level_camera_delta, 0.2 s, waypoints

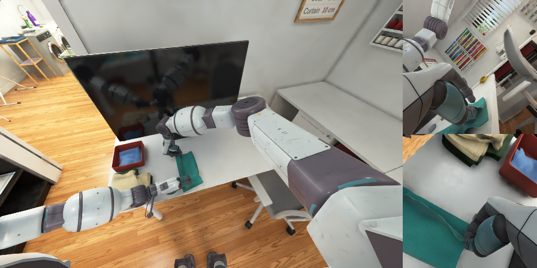R -153 760 512, 56 81 15, -78 58 -22, 0, tips 21 49 153, 29 68 155, 6 66 154. L -83 759 302, 61 68 40, -68 71 -18, 8, tips 22 -44 154, 30 -73 154, 6 -72 154. Base. Head -5 48. Camera 1073, 0 74 67, 100 0 0

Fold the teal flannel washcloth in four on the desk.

R493499498500500500509t501492500i499507498m500507500 L493499498500500500509t500506500i500494500m500493500 B500500500
